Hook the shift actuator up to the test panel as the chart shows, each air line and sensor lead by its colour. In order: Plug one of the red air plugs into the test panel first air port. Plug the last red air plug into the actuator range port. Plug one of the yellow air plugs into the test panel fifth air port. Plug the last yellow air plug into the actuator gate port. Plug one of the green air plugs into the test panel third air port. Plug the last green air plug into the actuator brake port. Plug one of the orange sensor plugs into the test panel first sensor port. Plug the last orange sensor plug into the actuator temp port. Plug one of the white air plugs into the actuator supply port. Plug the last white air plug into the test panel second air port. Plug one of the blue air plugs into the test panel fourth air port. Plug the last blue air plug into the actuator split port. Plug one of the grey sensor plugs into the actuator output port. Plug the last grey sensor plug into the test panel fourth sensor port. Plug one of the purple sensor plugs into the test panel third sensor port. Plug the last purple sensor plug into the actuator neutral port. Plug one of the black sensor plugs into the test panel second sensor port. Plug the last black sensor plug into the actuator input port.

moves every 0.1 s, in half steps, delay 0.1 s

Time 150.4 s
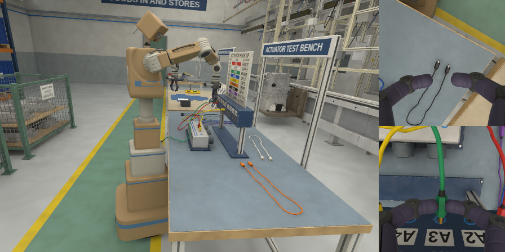C518 R549575621501600500489500599007t500487630i500511631e518486577 L467575732500600499442500582022t500519630i500481631e425495760

R512522498i500488493
R504506497t500507495i500490495
Rt500506496i500492496
hold
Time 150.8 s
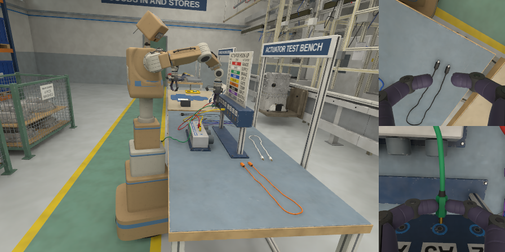C518 R551581621499600500489500599007t500488629i500511631e519491580 L467575732500600499442501582022t500519630i500481631e424495760

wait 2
R497498494
hold
R495496495
hold
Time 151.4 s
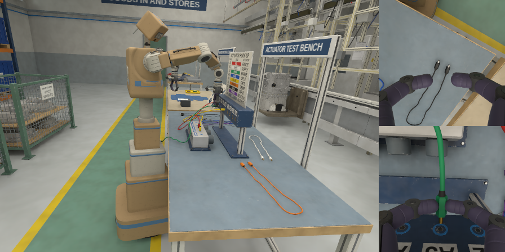C518 R551581621499600500489500599007t500488629i500511632e519491580 L467575732500600499442500582022t500519630i500481631e424495760

hold
hold
R506498497500502502500
R514498498
R512496498
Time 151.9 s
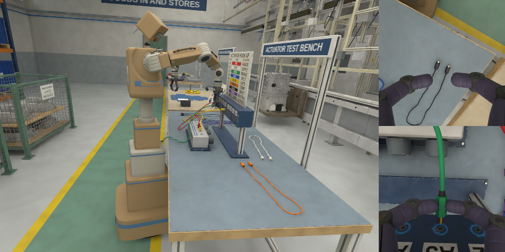C518 R552581621499600500490500599007t500488629i500511632e519491580 L467575732500600499442500582022t500519630i500481631e424495760

R508496499
R508498497
R506498497
R504498497
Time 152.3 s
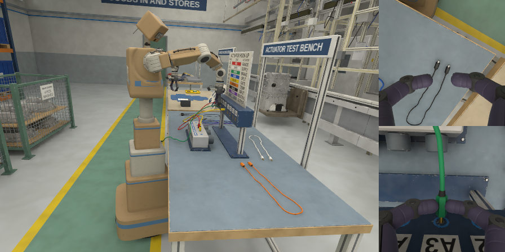C518 R555581621498600500490500599007t500488629i500511632e518492583 L467575732500600499442500582022t500519630i500481631e424495760

Rt500507496i500490495
Rt500508495i500489494
Rt500509494i500487492
Rt500511492i500483489
R506498497t500515490i500478485
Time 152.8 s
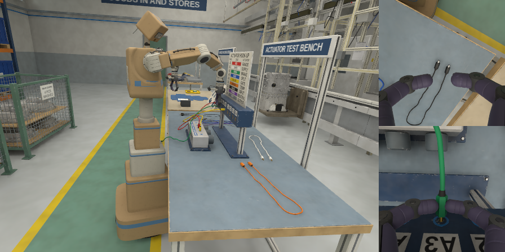C518 R555581621498600500490500599007t500488629i500511632e518493584 L467575732500600499442500582022t500519630i500481631e425495760

R510496497i500478484
R512496498t500516489i500477484
R514498498
R516498498
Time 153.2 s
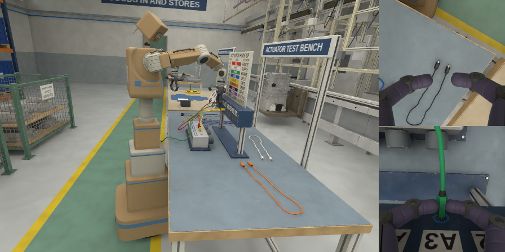C518 R556581621498600500490500600007t500488629i500511632e517494586 L467575732500600500442501582022t500519630i500481631e425495760

R518498498
R516498498
Rt500514491i500476482
hold
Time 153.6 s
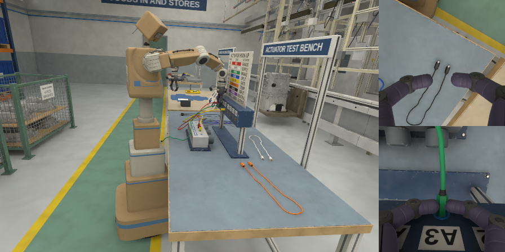C518 R558581621498600500490500599007t500488629i500511632e517495588 L467575732500600499442501582022t500519630i500481631e425494760

hold
R499498496
R491498495
hold
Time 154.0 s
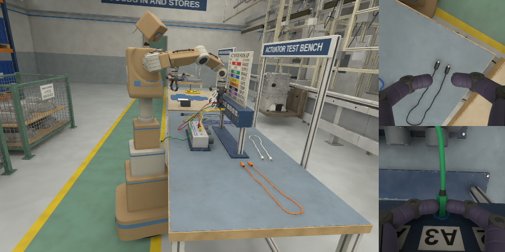C518 R558581621498600500490500599007t500488629i500511632e517495587 L467575732500600499442500582022t500519630i500481631e425494760

hold
hold
Rt500513492i500478484
R491498495t500515491i500476482
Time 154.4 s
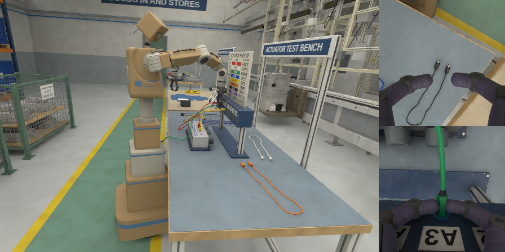C518 R558581621499600500490500600007t500488629i500511632e517494585 L467575732500600499442500582022t500519630i500481631e424495760

R489498495
hold
R489498495t500514490
hold
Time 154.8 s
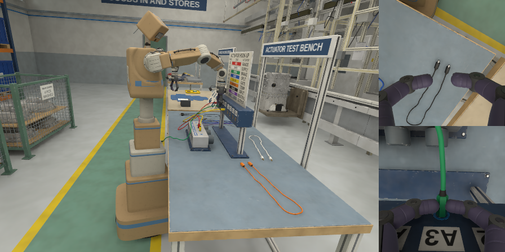C518 R557581621499600500490500600007t500489630i500511632e518493585 L467575732500600499442500582022t500519630i500481631e424495760

hold
R495496497500500500500
hold
hold
hold
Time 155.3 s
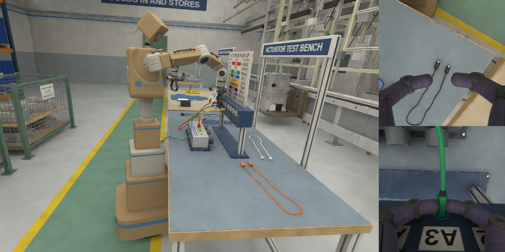C518 R557581621499600500490500599007t500488630i500511632e517494585 L467575732500600499442501582022t500519630i500481631e424495760

R497498496
hold
hold
hold
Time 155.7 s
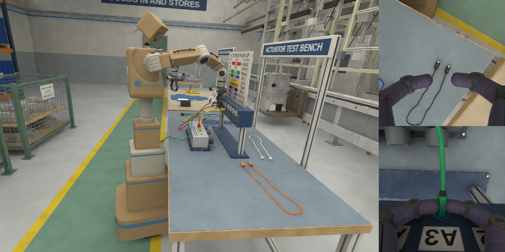C518 R557581621499600500490500599007t500488630i500511632e517494585 L467575732500600499442500582022t500519630i500481631e424495760

Rt500510493i500482488
Rt500503498i500494497
Rt500499500i500501500
Rt500496500i500504500
Rt500494500i500507500
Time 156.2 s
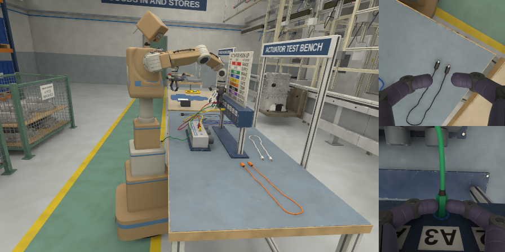C518 R557581621499600500490500599008t500487630i500512632e517494586 L467575732500600499442501582022t500519630i500481631e425495760

Rt500492500i500509499
Rt500496500i500505499
hold
hold
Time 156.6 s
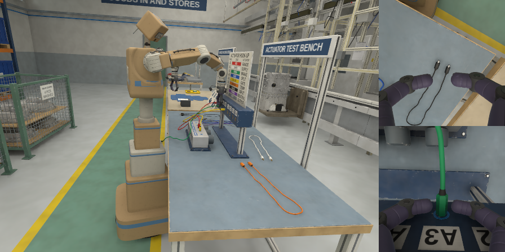C518 R558581621499600500490500599022t500481630i500519631e517494586 L467575732500600499442500582022t500519630i500481631e424495760

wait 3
Ri500499500
hold
R495498495
hold
hold
R495490497
R487460496
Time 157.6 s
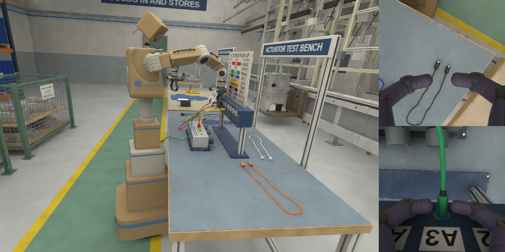C518 R557581621499600500490500599022t500481630i500519631e517493585 L467575732500600499442500582022t500519630i500481631e424495760

R475428493500496502500
R444430489500474502500
R417452485500446500500
R409484482502426500500
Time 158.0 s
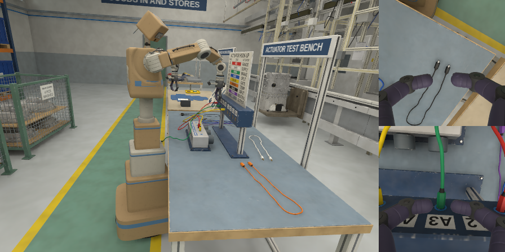C518 R550568620499600500477500597022t500481630i500519631e517481576 L467575732500600499442501582022t500519630i500481631e424495760

R413508482502416502500e499474462
R419522485500412502500
R425526486500412502500
R432524487500412502500
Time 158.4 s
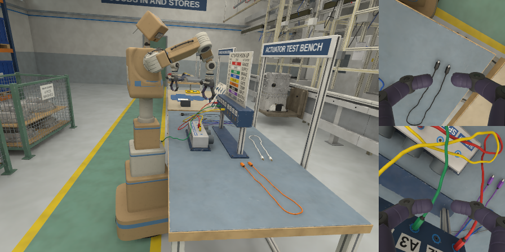C518 R532571618500600500426500567022t500481630i500519631e516477569 L467575732500600499442501582022t500519630i500481631e425495760

R434524487500412502500
R434524487502414502500e496494503
R432524487502414502500
R431522485500412500500
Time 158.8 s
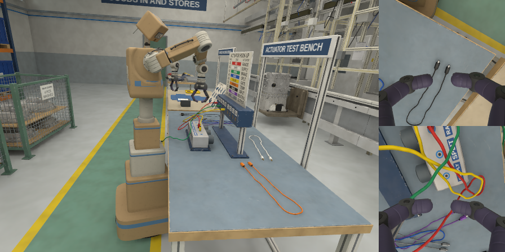C518 R520575616499600500401499517022t500481630i500519631e516476569 L467575732500600499442501582022t500519630i500481631e425495760

R429522485500412500500
R427524486502414500500
R423528484500414500500e496506529
R413532484500416500500e494510543
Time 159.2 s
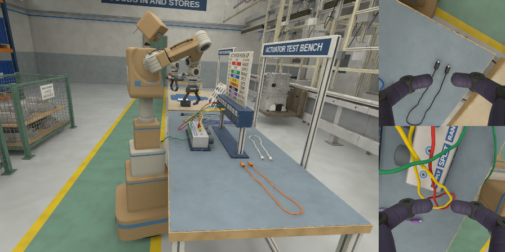C518 R506581614500600500411500455022t500481630i500519631e515476572 L467575732500600499442501582022t500519630i500481631e425495760

R413532484500428502500e493516549
R440520488500454502500
hold
R495498497
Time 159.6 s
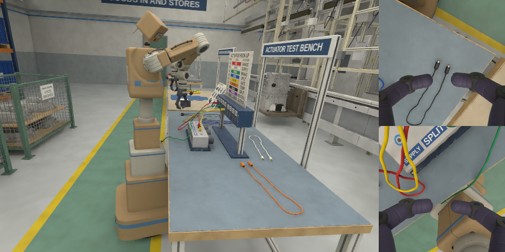C518 R489587611500600500445500417022t500481630i500519631e514478581 L467575732500600499442501582022t500519630i500481631e425494760

hold
hold
hold
R500498498
B498499495
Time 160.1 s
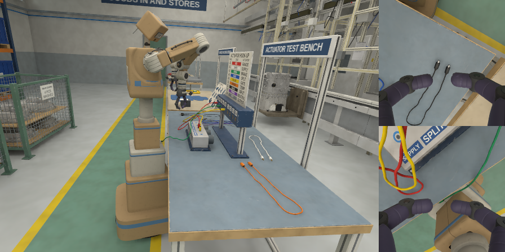C518 R489587611499600500445500417022t500481630i500519631e514478581 L467575732500600499442501582022t500519630i500481631e425494760

B493495481
B487490463
B481486449
B478484442
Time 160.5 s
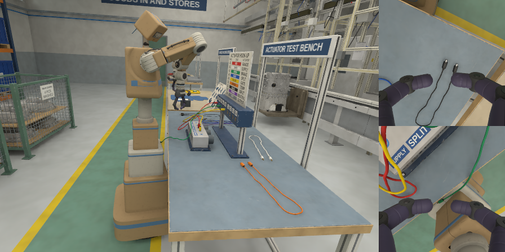C518 R485587600499600500437499422022t500481630i500519631e506478567 L474575722500600499450501587022t500519630i500481631e434494754

B479484445
B484487456
B491493473
hold
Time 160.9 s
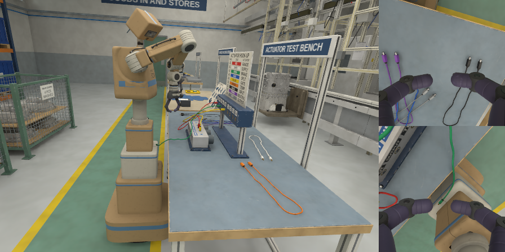C518 R476587585500600500428500431022t500481630i500519631e493478551 L481575707500600500461500592022t500519630i500481631e446494745

hold
hold
hold
hold
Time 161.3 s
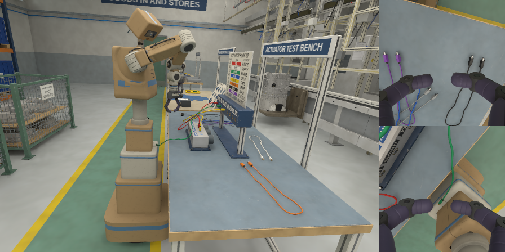C518 R476587585499600500427499431022t500481630i500519631e493478551 L482576708500600499462501592022t500519630i500481631e446494745

hold
hold
hold
R499530498t500498500i500502500
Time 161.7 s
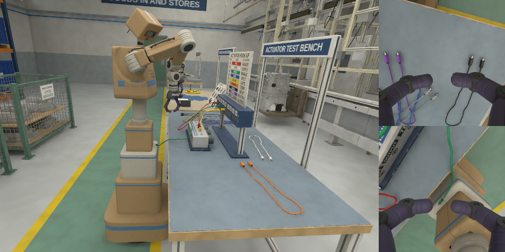C518 R476587585499600500427499431022t500481630i500519631e493478551 L481575708500600499462500592022t500519630i500481631e446494745

R500564496
R502590495
R505600496501498497500e527610503
R503600497e523626483
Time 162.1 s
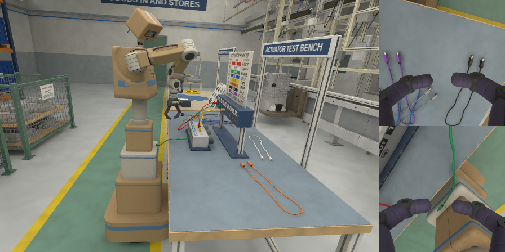C518 R477605585499600500428499431025t500479630i500520631e498496553 L481575708500600499462501592022t500519630i500481631e446494745

R500590496e510618481
R499580496e502600482
R499564496e496578484
R499536496e497544486
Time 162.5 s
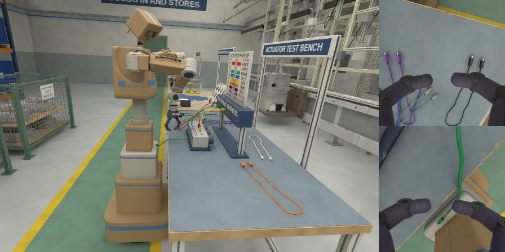C518 R477621585499600500428499431026t500479630i500520631e499513550 L481575708500600499462501592022t500519630i500481631e446495745

Re498516494
hold
hold
hold
hold
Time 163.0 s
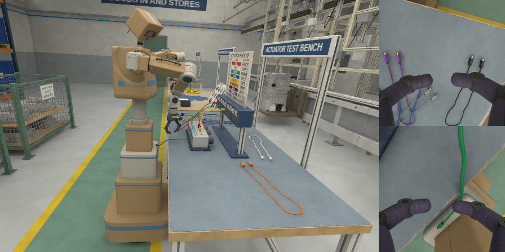C518 R478624584500600500428500431026t500479630i500520631e499519549 L481575708500600499462501592022t500519630i500481631e446494745

R500498500
hold
hold
hold
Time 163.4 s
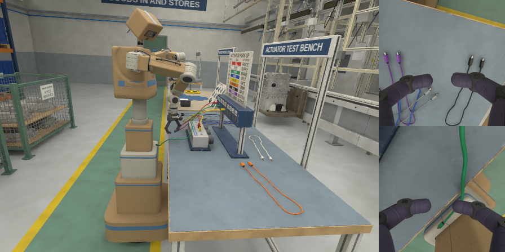C518 R478624585500600500428500431026t500479630i500520631e499519549 L481575708500600499462500592022t500519630i500481631e446494745

R485512478500492500500e498524477
R474526460500484500500e495542459
R474538459500482500500e490554457
R483542472500486500500e486552469
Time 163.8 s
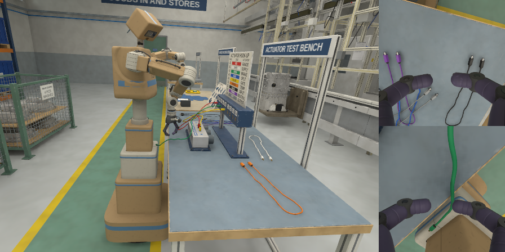C518 R475628580500600500433500426026t500479630i500520631e498524545 L481575708500600499462501592022t500519630i500481631e446494745

R491542486
R496532495
R497518497
R497504499
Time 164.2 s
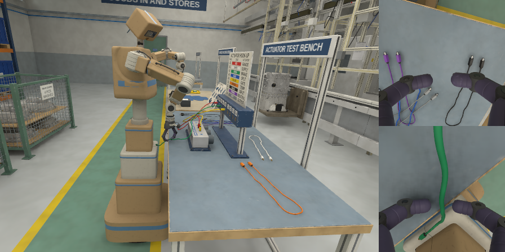C518 R473636577500600500437499423025t500479629i500520630e496533540 L481575708500600499462501592022t500519630i500481631e446494745

hold
Rt500500501
Rt500506501i500496501
Rt500505501
Ri500496501
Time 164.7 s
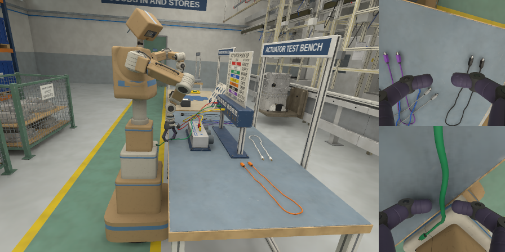C518 R473636578500600500437500423021t500482630i500519630e496533540 L481575708500600499462500592022t500519630i500481631e446494745

Rt500502500i500495500
Ri500495500
Rt500502500
Rt500503501i500496501
Rt500503501i500496501
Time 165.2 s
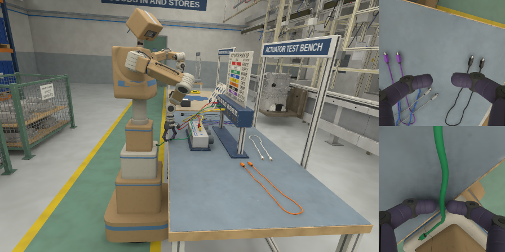C518 R473636578500600500437500423011t500485629i500513630e496533540 L481575708500600499462500592022t500519630i500481631e446494745

Rt500503501i500496501
Rt500503501i500496501
Rt500503501i500495501
Rt500504500i500495500
Rt500504500i500499500
Rt500501499i500497498
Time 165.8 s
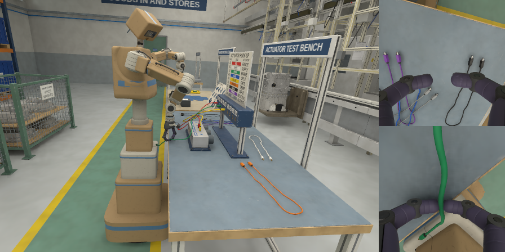C518 R473636578500600500437500423003t500490630i500509631e496533540 L481575708500600499462501592022t500519630i500481631e446494745

Rt500503498i500493497
Rt500505497i500490495
Rt500505497
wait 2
R495484504
R492462512
R492438518
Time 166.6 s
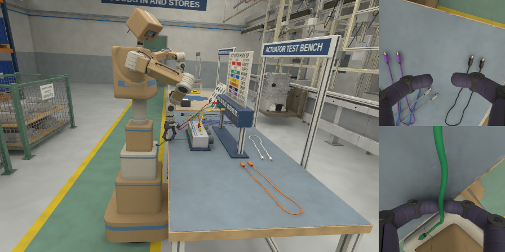C518 R473634578500600500437500423003t500490630i500508630e496531542 L481575708500600499462500592022t500519630i500481631e446494745

R493420520
R493406520
R494396519499500498500
R496394518
